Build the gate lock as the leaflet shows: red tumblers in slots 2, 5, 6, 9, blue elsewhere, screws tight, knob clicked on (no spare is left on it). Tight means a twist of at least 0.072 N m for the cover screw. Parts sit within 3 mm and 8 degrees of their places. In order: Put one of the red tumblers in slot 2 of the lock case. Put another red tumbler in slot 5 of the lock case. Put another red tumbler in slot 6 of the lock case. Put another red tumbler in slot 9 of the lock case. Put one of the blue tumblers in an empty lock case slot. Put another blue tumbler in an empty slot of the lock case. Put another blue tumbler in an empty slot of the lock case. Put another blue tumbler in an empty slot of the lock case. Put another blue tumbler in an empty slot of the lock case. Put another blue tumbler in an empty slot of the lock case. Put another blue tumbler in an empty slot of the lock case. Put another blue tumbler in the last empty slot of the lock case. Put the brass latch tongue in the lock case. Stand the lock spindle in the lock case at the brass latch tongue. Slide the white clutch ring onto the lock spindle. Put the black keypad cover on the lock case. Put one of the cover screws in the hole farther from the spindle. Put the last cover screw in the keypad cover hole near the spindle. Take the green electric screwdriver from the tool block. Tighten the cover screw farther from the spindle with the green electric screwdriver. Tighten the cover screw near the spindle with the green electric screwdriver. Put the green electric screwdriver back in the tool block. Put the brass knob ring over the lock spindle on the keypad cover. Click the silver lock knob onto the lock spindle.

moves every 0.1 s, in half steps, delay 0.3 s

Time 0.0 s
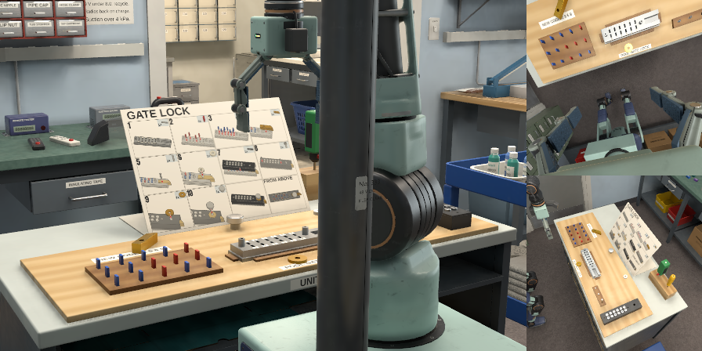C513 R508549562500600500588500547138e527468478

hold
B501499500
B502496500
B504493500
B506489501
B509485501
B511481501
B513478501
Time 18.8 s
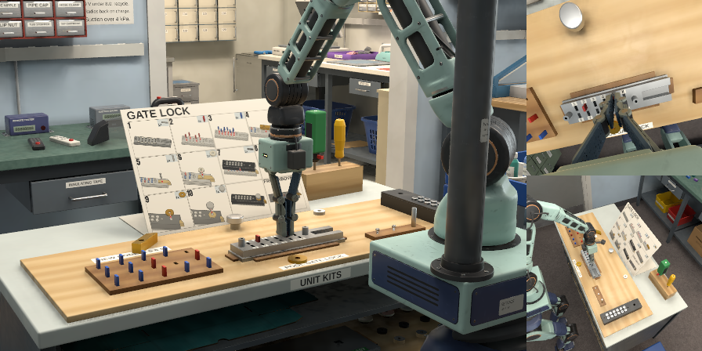C513 R510610623500600500586500550004e547479572

hold
hold
R500482500
R497466497500500500516
R481462487
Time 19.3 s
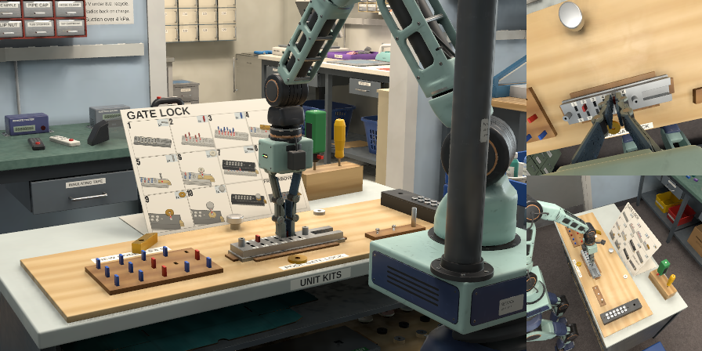C513 R510611623500600500586500550008e547479572

R461472476
R437486462
R420496451
R415500446
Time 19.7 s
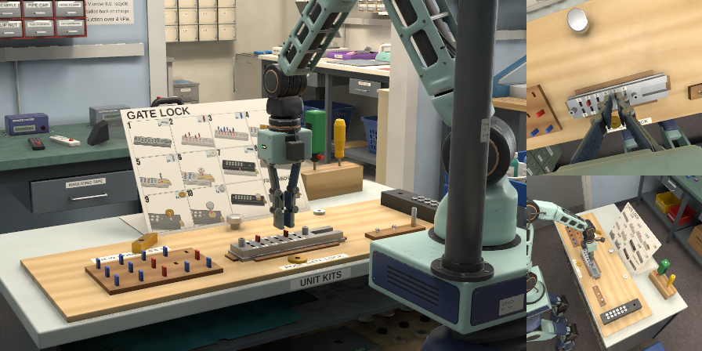C513 R509605621499600500586501550017e549477569

R413500445
R413500445
R413502445
R415502446
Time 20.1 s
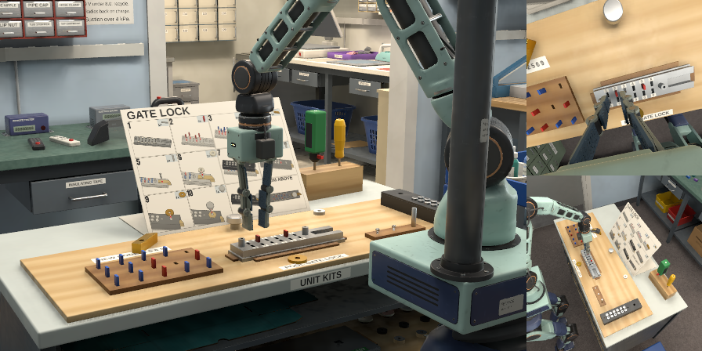C513 R493603612500600500586500550024e544479565

R413500445
R413500445e453530474
R412502447
R420506451
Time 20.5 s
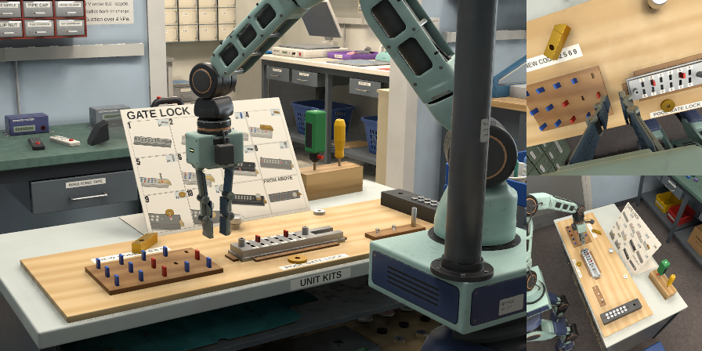C513 R474603600500600500586500550024e535484561

R431512456
R454528470
R477542486
R492538498
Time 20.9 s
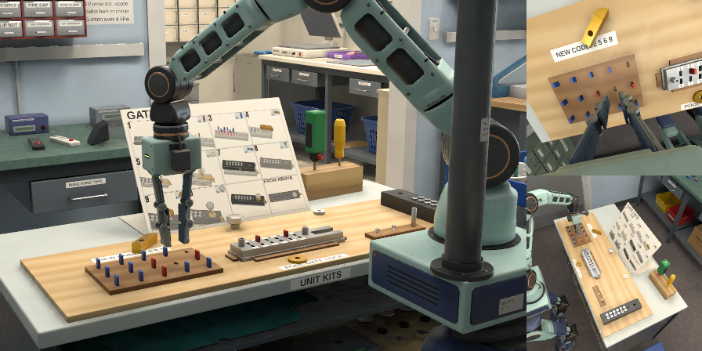C513 R455603588500600500586500550024e525491556

R500526500
R500514500
R500504500
hold
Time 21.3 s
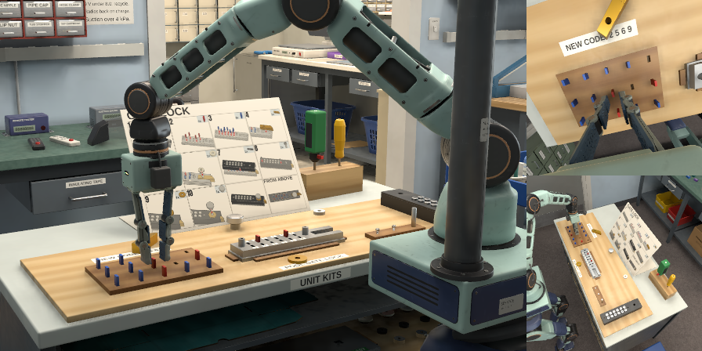C513 R449610584500600500586500550024e519497555

hold
R500500500500500500476
hold
hold
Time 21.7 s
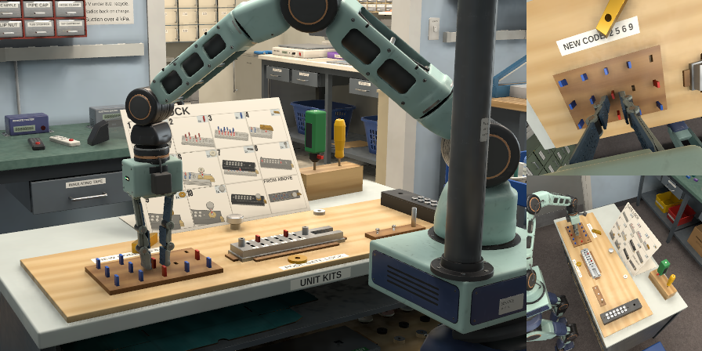C513 R449612584500600500586500550024e519497555

hold
hold
hold
hold
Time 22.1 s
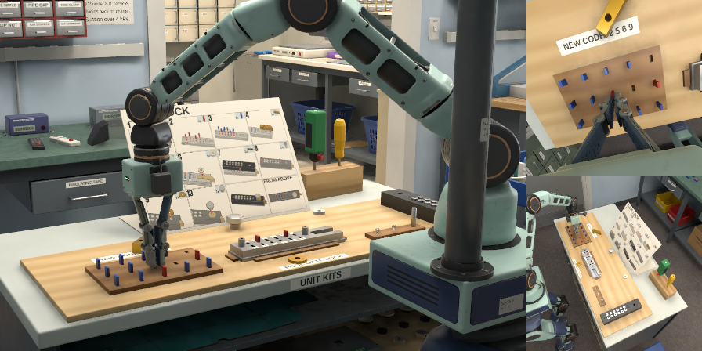C513 R449612584500600500586500550004e519497555

hold
R500482500
R502464500
R509448504
R520448509
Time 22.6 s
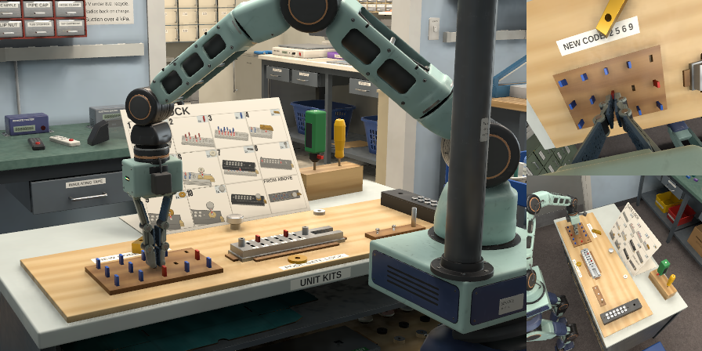C513 R449612584500600500586500550004e518497555

R548460522
R572480533
R585492538
R587498538
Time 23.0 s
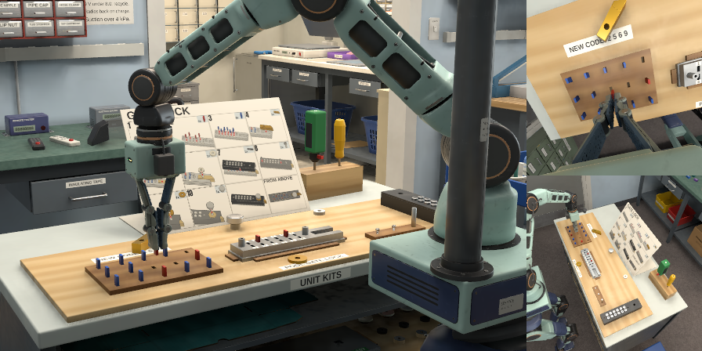C513 R451603585499600500586501550004e523492555

R589500541
R589498541
R587498538
R583502537
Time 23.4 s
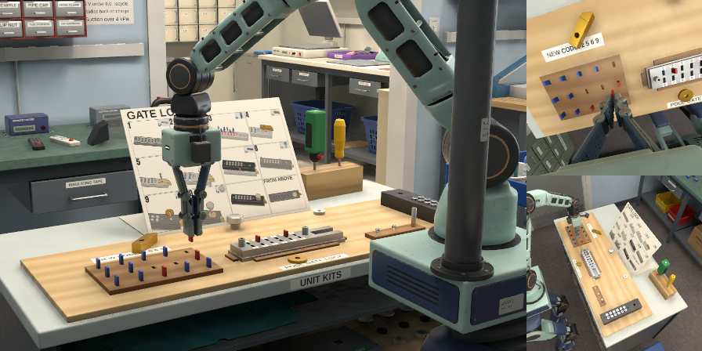C513 R468600593499600500586501550004e534483558

R572510533e528488505
R556518524
R532522512
R513522507
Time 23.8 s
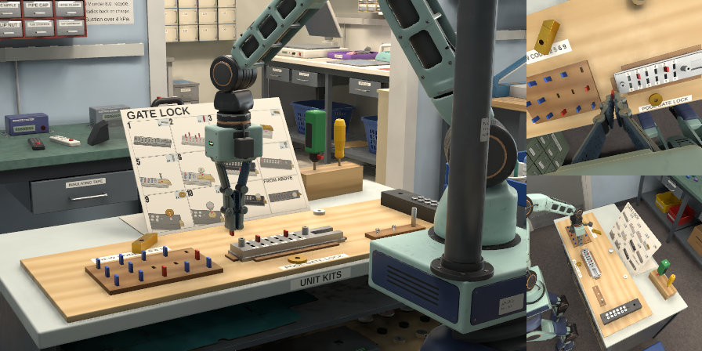C513 R487600601499600500586501550004e545477561

R501518502
R500512500
hold
hold
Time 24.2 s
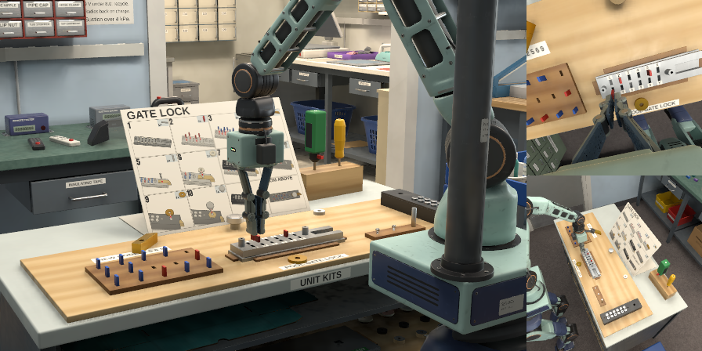C513 R495604605500600499586501550004e546477562

hold
hold
hold
R498500500
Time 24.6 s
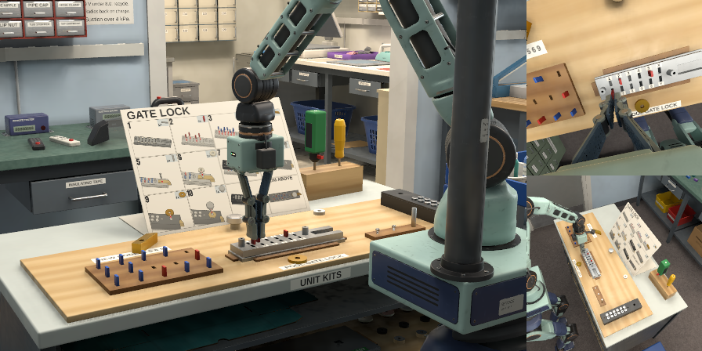C513 R495606605500600500586500550004e545478563

R498502501
R498506501
R500510500
R500512500
R500512500
R500512500
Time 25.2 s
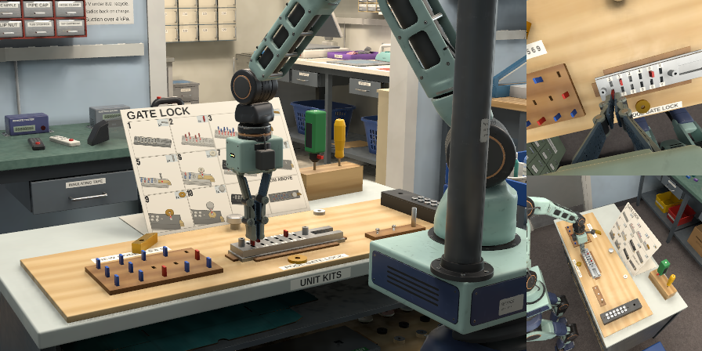C513 R495607605500600500586500550004e545478563

R500512500
R500510500
R500506500
hold
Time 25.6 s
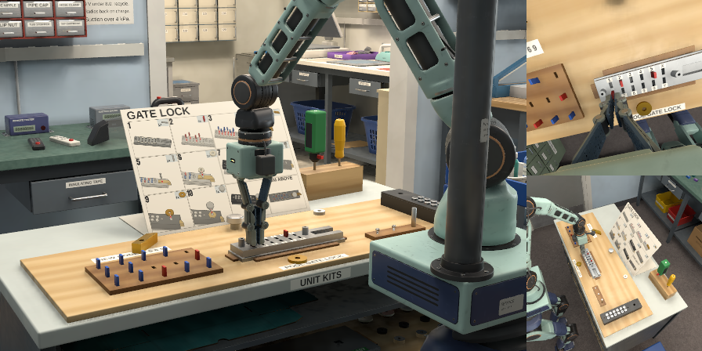C513 R495609605500600500586500550004e543479563

hold
R500500500500498500510
R500500500500498500503
hold
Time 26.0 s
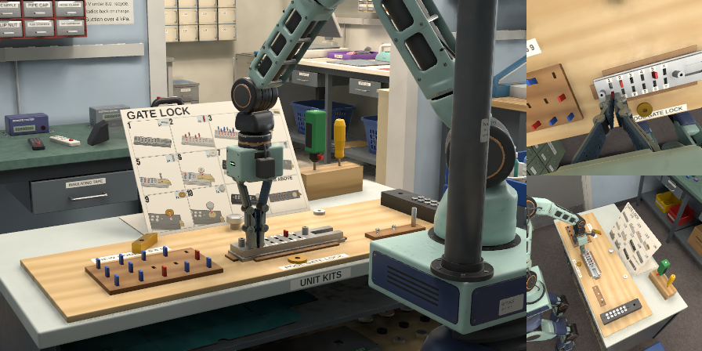C513 R495610605500600500586500550004e542480564

hold
hold
hold
hold
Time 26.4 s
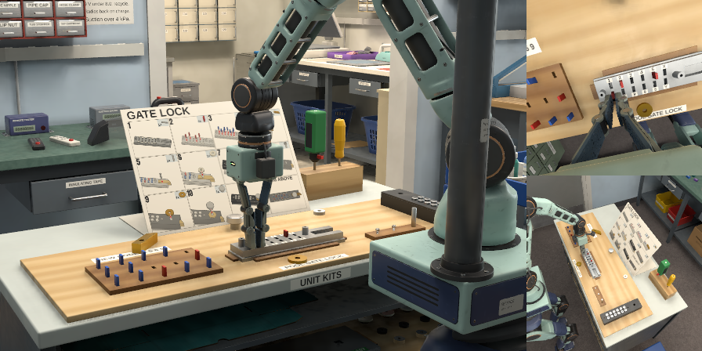C513 R495610605500600500586500551008e542480564

R500484500
R496466499500500500516
R477462492
R454472486
R427486478
R412498472
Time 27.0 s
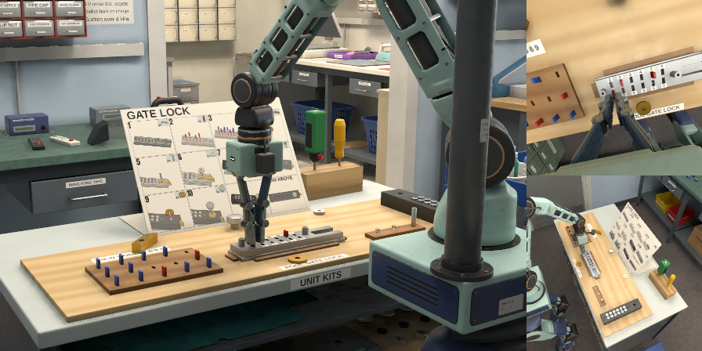C513 R495607605500600500586501551008e544478563

R408506471
R418512475
R444526484
R471540491
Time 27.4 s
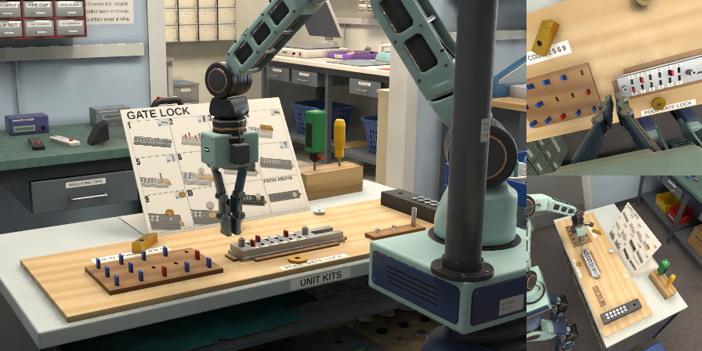C513 R481603600500600500586500551010e539481561

R490538498
R498528501
R502514500
hold
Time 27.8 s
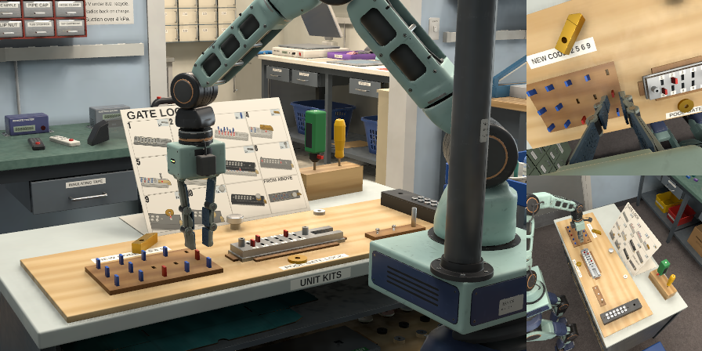C513 R468608596501600500586500551024e529488561

hold
R500500500
R500500500500500500476
hold
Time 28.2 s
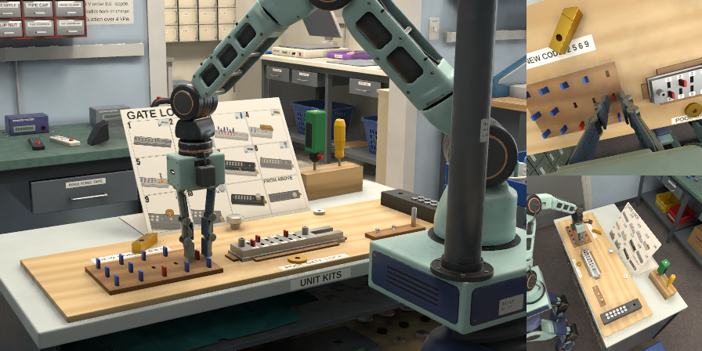C513 R468612597500600500586500551024e528489561

R500500500
hold
hold
hold
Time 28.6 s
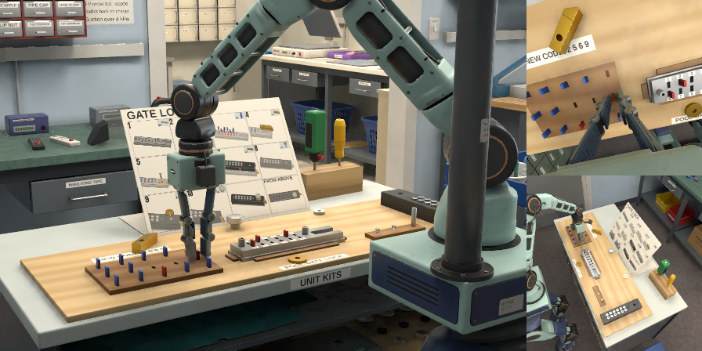C513 R468612596500600500586500551013e528489561

hold
hold
R500482500
R502464500
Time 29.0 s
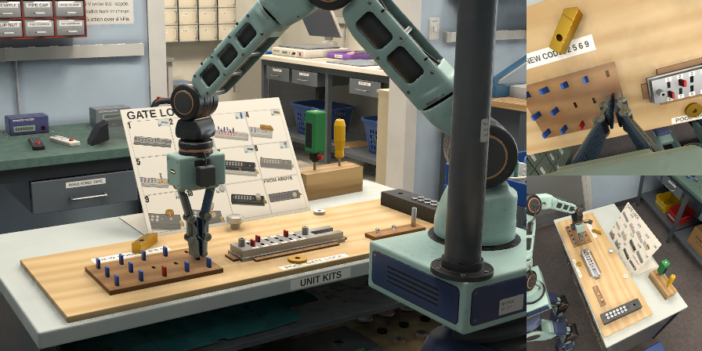C513 R468612597500600500586500551004e528489561

R509448504
R524444510
R554458524e542468496
R580480536
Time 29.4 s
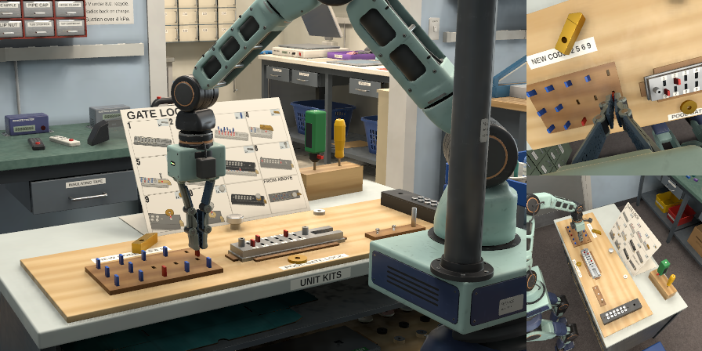C513 R468607596500600500586500551004e530488561

R593494540
R595498540
R595498540
R595500542
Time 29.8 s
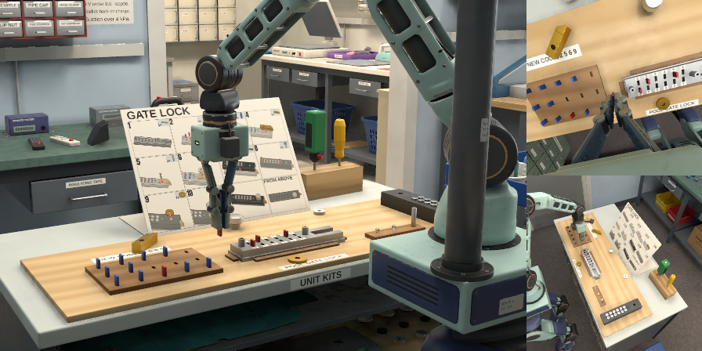C513 R481600602499600500586501551004e539481561

R583508537
R565516529
R537522516
R515524506
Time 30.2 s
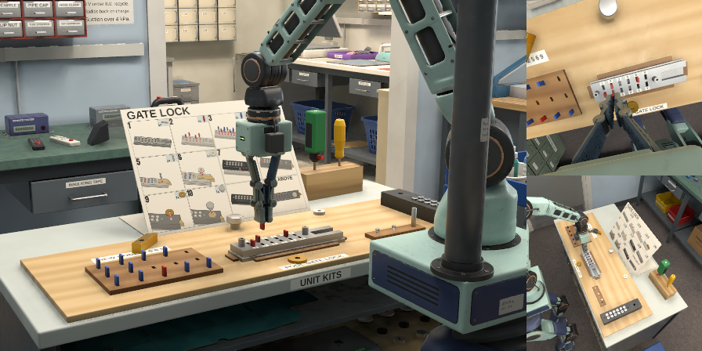C513 R502600611499600499586501551004e550475564

R504520501
R502512500
R500506500
hold
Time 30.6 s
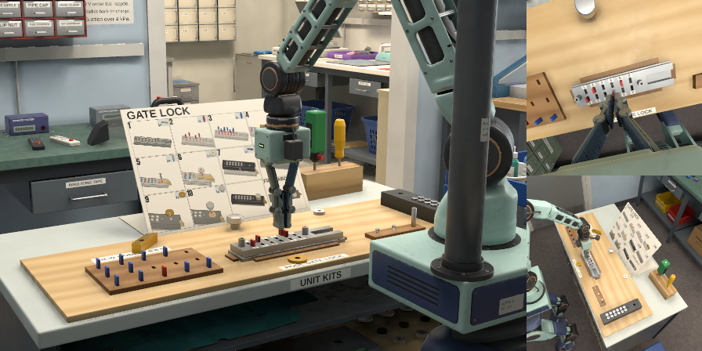C513 R509604614500600499586500551004e552475566

R500500500
hold
hold
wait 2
R500502500500502500500
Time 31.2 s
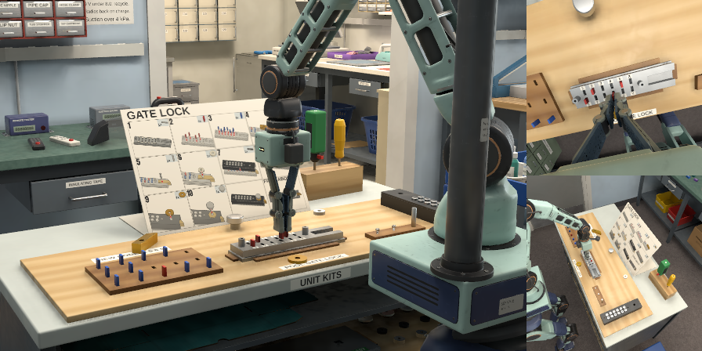C513 R509606614500600500586500551004e551476566

R500506500
R500510500
R500512500
R500512500
R500512500
R500512500
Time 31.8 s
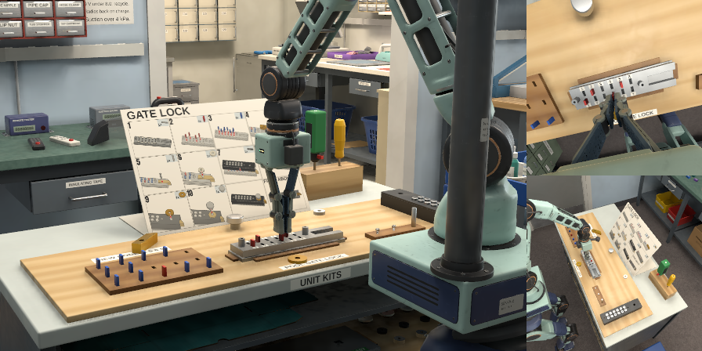C513 R509607614500600500586500550004e550476567

R500510500
R500506500
hold
hold
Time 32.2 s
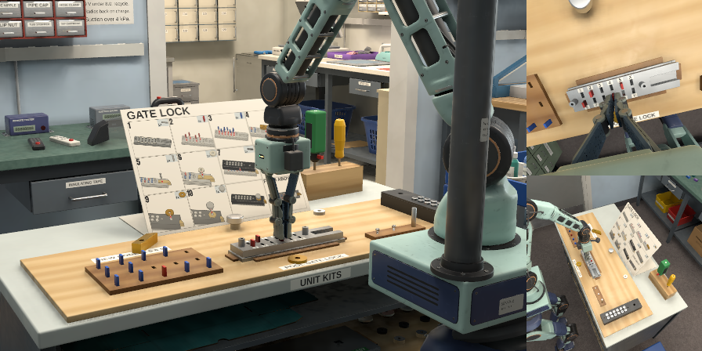C513 R509609614500600500586500550004e548477568

R500500500500500500510
R500500500500500500503
hold
hold
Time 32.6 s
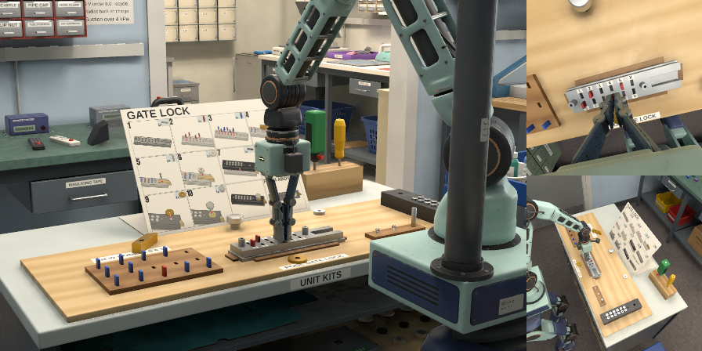C513 R509610614500600500586500550004e548477568

hold
hold
R500482500
R496466499500500500516
R478464490
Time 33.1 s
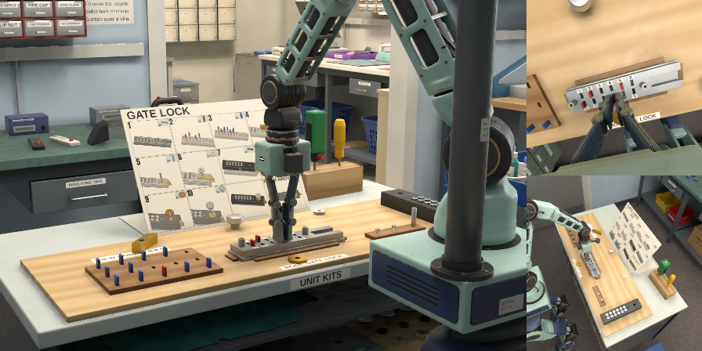C513 R509610614500600500586500550008e548477568

R454472478
R428486467
R411496459e456518479
R402502455
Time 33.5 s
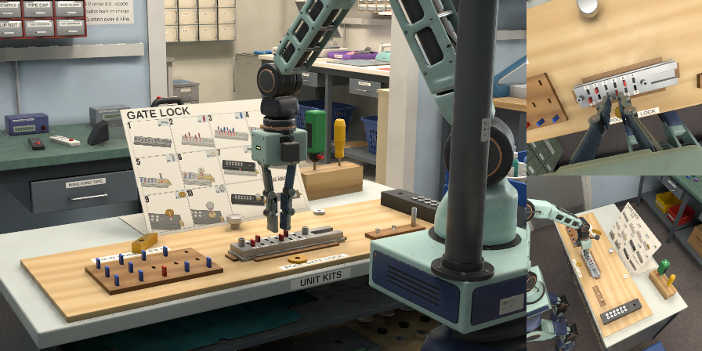C513 R505604613500600500587501550023e550476566

R401500452
R403500453
R400502454
R400502454
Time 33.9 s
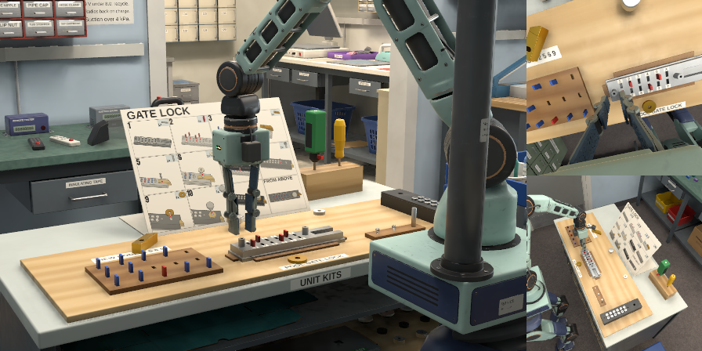C513 R486603604500600500586500550024e542479562

R400500454
R402500455
R402502455
R402502455
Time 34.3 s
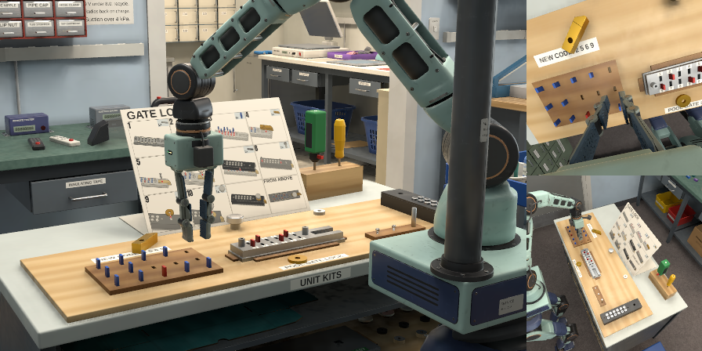C513 R464603594501600500586500550024e531486559

R402502455
R407504458
R417510463
R442528475
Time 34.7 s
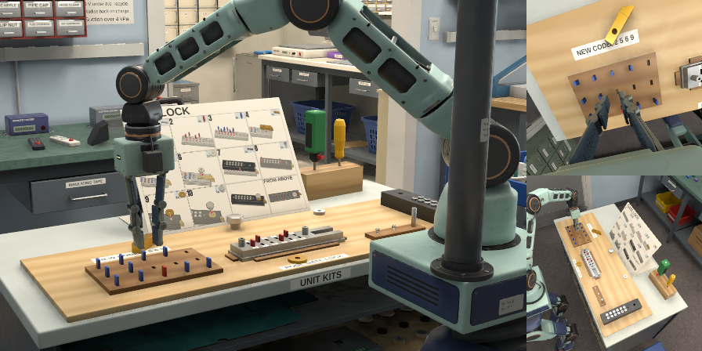C513 R443603584501600500586499550024e519497556

R470542486
R489540495
R496528499
R500516500
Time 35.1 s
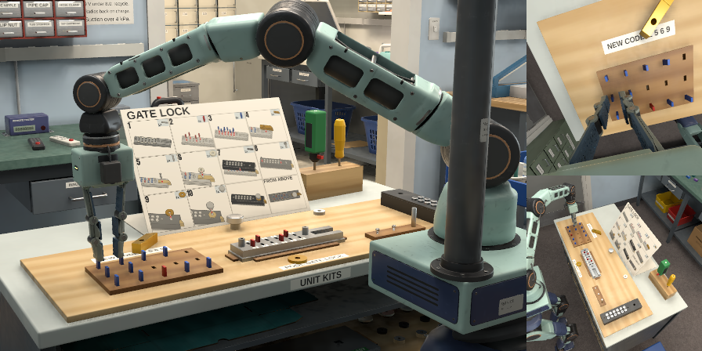C513 R428607577501600500586499550024e509511555

hold
hold
hold
R500500502500500500476
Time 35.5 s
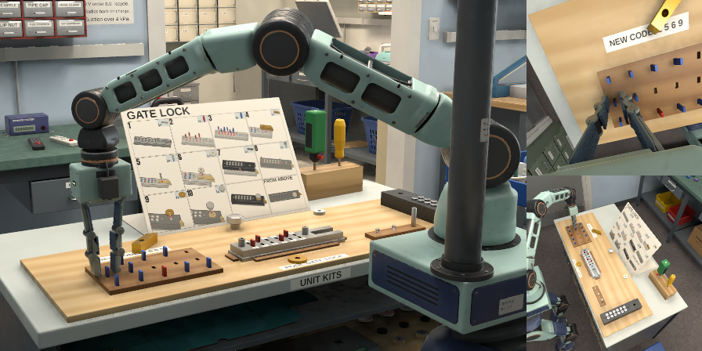C513 R427612576500600500586500550024e507514555

hold
R500500500
hold
hold
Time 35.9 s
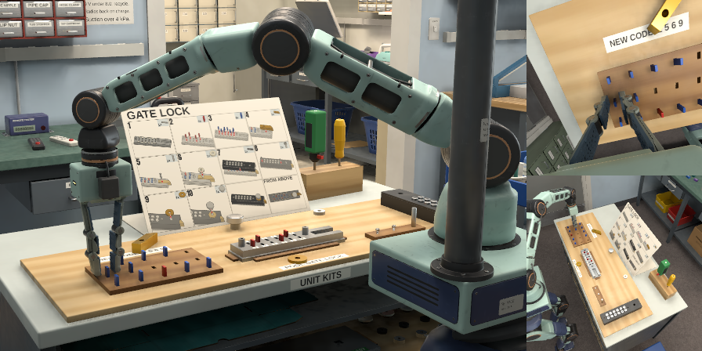C513 R427612577500600500586500550020e507514555

hold
hold
hold
R500482500
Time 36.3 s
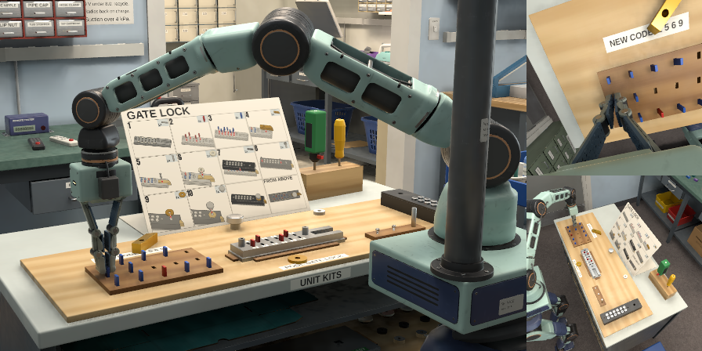C513 R427612576500600500586500550004e507514555

R501462502
R513446507
R529444516e526460496
R556460533e537444499
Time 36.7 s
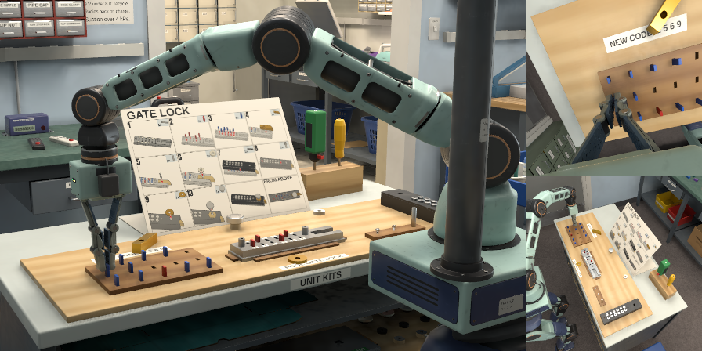C513 R427610576500600500586500550004e507513555

R581482545
R594496554
R597498555
R596498555
